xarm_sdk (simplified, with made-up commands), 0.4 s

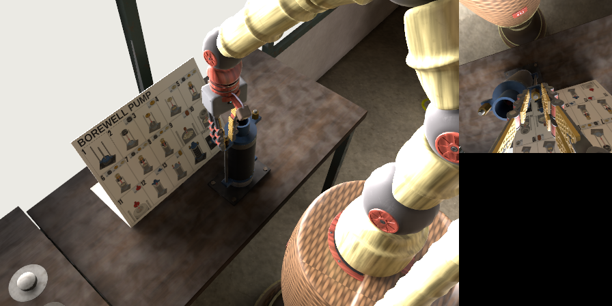R 445 -55 256, 0 0 -100, 41 91 0, 26. Base. Camera 82 470 1060, 33 -49 -81, -84 -55 -1
arm.set_servo_cartesian([444.5, -55.4, 255.6, 179.9, 0.1, 156.1])
arm.set_gripper_position(167)
base.move(0.0, 0.0, 0.0)

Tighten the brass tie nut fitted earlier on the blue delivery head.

arm.set_servo_cartesian([444.1, -54.6, 255.8, 180.0, 0.1, 156.1])
arm.set_gripper_position(0)
